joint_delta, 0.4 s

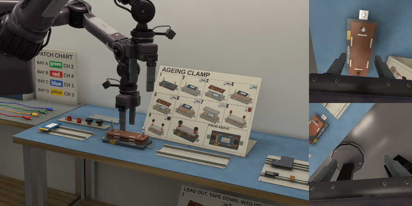R joints -26 136 41 120 -72 36 153, 413 -238 295, 0 0 -100, 0 -100 0, 110. L joints 98 12 -115 87 -67 9 116, 483 25 75, 0 0 -100, 76 65 0, 66. Torso joints 732. Base. Camera -67 -1270 549, 44 86 -27, 89 -45 4

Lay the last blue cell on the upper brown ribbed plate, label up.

R500501501500500501501500 L583593466622515525259491 B500500500
